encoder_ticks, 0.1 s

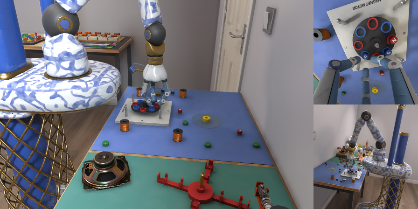R joints -38 34 -28 138 55 19 -85, 356 66 71, 0 0 -100, 70 72 0, 29, tips 0 -22 146, 20 11 147, -19 11 147. Torso joints 580. Base. Camera 458 -787 471, -10 89 -44, 99 12 1
1618,2432,1732,3619,2668,2261,1086,29,0,-22,146,20,11,147,-19,11,147,580,0,0,2048

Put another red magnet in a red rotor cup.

1597,2458,1660,3534,2591,2344,1155,28,0,-23,146,19,11,146,-20,11,146,580,0,0,2048
